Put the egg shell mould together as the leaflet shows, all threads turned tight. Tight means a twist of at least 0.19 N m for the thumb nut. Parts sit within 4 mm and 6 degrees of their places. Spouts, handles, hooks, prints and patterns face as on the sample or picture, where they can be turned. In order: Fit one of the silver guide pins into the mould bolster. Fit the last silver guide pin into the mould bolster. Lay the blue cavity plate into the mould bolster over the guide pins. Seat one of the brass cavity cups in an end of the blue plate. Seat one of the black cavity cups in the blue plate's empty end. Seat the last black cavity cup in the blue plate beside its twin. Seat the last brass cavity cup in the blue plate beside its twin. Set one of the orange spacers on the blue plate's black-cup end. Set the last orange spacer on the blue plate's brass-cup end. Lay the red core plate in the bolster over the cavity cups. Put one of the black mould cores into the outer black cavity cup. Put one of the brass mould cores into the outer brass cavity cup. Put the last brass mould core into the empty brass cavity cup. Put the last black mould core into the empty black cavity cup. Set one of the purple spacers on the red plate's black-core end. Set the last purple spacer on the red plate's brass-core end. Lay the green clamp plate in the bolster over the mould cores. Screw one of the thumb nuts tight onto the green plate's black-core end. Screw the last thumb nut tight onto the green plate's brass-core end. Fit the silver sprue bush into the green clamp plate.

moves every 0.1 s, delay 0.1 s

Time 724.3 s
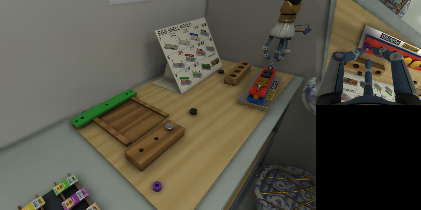C533 R631571452499600500429500430027t500478646i519511647m482511646e653452397

B500520500
B500524500
B500529500
B500533500
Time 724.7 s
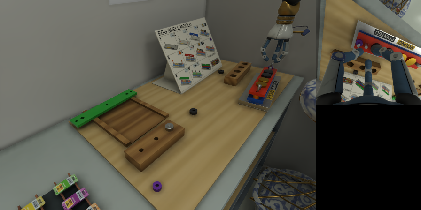C533 R625571446499600500429500430027t500478646i519511647m482511646e648452392

B500537500
B500540500
B500543500
B500546500
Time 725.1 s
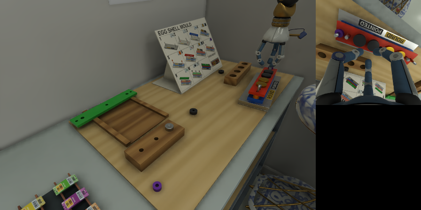C533 R614571434499600500429500430027t500478646i519511647m482511646e637452381

B500549500
B500550500
B500552500
B500553500
